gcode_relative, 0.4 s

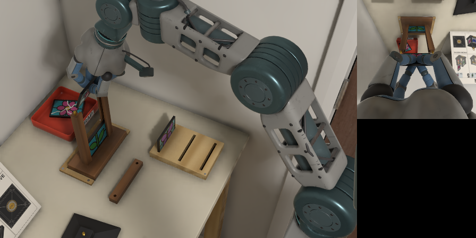R 635 -49 275, 35 11 -93, 41 87 26, 9, tips 0 -14 156, 14 0 156, 0 14 157, -14 0 156. Base. Camera -13 368 1064, 43 -46 -77, -72 -69 1

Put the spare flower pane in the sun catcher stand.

G91 G1 X5.5 Y2.1 Z-10.0 A-2.1 B6.7 C0.0 S0.0
M100 (middle) -1.0 -0.4 -0.2
